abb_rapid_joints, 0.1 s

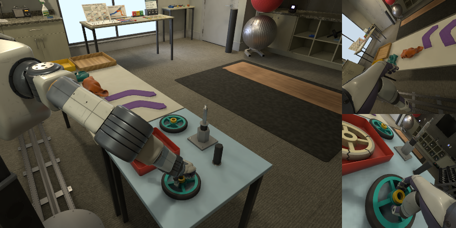R joints 92 109 -146 100 -10 -5 92, 270 -575 29, 1 0 -100, 99 -16 1, 42, tips 15 18 124, 24 76 125, 6 76 125, -10 40 65, -21 39 59. L joints -17 70 51 120 77 -92 14, 404 477 397, 0 0 -100, -100 0 0, 96, tips 15 12 123, 21 -106 124, 4 -106 125, -13 -107 122, -28 -104 102. Torso joints 739. Base. Camera -328 -791 765, 77 34 -54, 40 -92 0
T_ROB_R: MoveAbsJ [91.9,108.7,-145.6,100.4,-10.1,-5.4,92.3], vmax, fine, tool0;
T_ROB_R: g_MoveTo 42.4;
T_ROB_R: Set_thumb [14.9,18.2,124.2];
T_ROB_R: Set_index [23.9,75.6,124.9];
T_ROB_R: Set_middle [6.0,75.5,124.6];
T_ROB_R: Set_ring [-9.6,40.1,65.3];
T_ROB_R: Set_little [-21.1,38.9,59.0];
T_ROB_L: MoveAbsJ [-17.0,69.6,51.1,120.2,77.5,-92.0,13.7], vmax, fine, tool0;
T_ROB_L: g_MoveTo 96.0;
T_ROB_L: Set_thumb [15.0,12.0,123.1];
T_ROB_L: Set_index [21.1,-105.6,124.2];
T_ROB_L: Set_middle [4.0,-106.2,125.3];
T_ROB_L: Set_ring [-12.6,-106.9,121.5];
T_ROB_L: Set_little [-28.2,-104.4,102.2];
Set_torso [739.5];
Set_base [0.0,0.0,0.0];

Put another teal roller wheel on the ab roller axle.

T_ROB_R: MoveAbsJ [92.0,108.7,-145.7,100.3,-10.2,-5.3,92.3], vmax, fine, tool0;
T_ROB_R: g_MoveTo 25.0;
T_ROB_R: Set_thumb [19.9,60.2,108.1];
T_ROB_R: Set_index [22.0,54.6,118.9];
T_ROB_R: Set_middle [6.0,56.5,117.7];
T_ROB_R: Set_ring [-9.6,40.1,62.7];
T_ROB_R: Set_little [-20.1,38.9,56.0];
